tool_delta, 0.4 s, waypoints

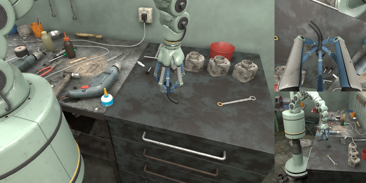R 103 512 611, -1 100 1, -55 -1 83, 20, tips 0 -19 191, 17 -6 191, 6 8 190, -11 16 191, -13 -4 191. Camera 598, -3 65 76, 100 5 0

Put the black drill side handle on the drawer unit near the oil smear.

R464437552501499500485t500517493i475508489m489488493r515478490l524508489
